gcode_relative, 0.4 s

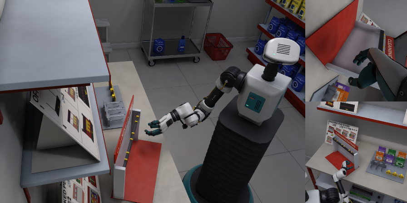R 469 -401 124, 36 -83 -43, 92 40 0, 45, tips 15 17 124, 24 76 125, 6 77 125, -10 40 66, -21 39 60. Base. Camera 1374 185 1226, -64 -41 -65, -61 79 10

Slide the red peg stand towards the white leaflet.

G91 G1 X4.1 Y-7.3 Z-4.2 A-0.4 B-0.2 C0.0 S44.6
